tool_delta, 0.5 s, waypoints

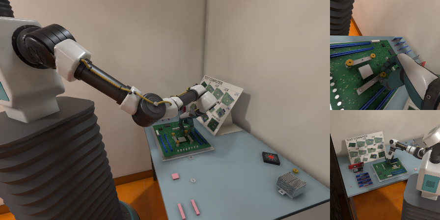R 92 453 725, -2 100 3, -74 -4 67, 19, tips 14 30 124, 24 64 125, 7 64 125, -10 40 66, -22 39 59. Base. Camera 510, -2 41 91, 100 6 0

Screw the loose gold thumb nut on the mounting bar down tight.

R500499500500500502491t501505500i500495500m500495500r500500500l500500500 B500500500
